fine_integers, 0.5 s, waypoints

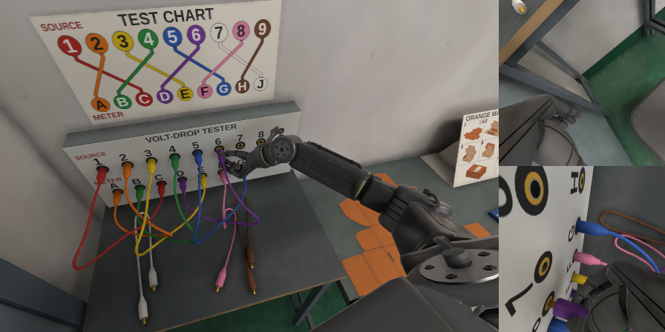R 599 -181 1078, 68 73 4, -5 10 -99, 14, tips 11 25 105, 19 50 105, 5 52 105, -9 36 47, -18 35 43. L 123 222 793, -34 7 -94, -94 4 34, 81, tips 13 10 103, 18 -89 104, 3 -90 105, -11 -90 102, -24 -88 86. Base. Head -26 47. Camera 121 -35 1573, 61 -30 -73, -43 -90 0
59917,-18144,107848,-14121,6419,-5172,1365,1100,2462,10452,1889,5006,10538,524,5168,10521,-862,3616,4736,-1827,3465,4311,12269,22222,79273,20020,-21072,-4212,8060,1277,1036,10331,1774,-8922,10419,340,-8964,10527,-1054,-9011,10210,-2370,-8800,8566,0,0,0,-4488,8200

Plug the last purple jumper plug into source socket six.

61604,-18342,107896,-14116,6447,-5182,63,1661,5167,9349,1784,3605,9937,449,3834,9861,-892,3559,4696,-1796,3463,4308,12280,22216,79271,20009,-21064,-4218,8060,1283,1036,10331,1776,-8922,10419,341,-8963,10528,-1056,-9013,10209,-2371,-8802,8566,38,-8,6,-4411,8144
